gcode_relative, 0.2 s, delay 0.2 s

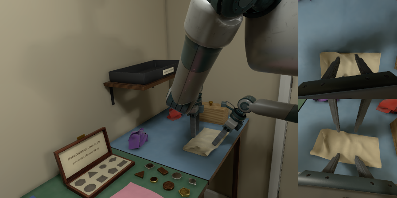R 482 -165 19, 48 22 -85, 43 -90 0, 62. L 580 -100 49, 2 -2 -100, 56 -83 3, 61. Base. Camera -258 605 589, 85 -44 -30, -48 -87 -8

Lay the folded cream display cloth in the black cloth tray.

T2 G91 G1 X0.9 Y-3.7 Z-1.8 A0.2 B0.2 C-1.9 S61.1
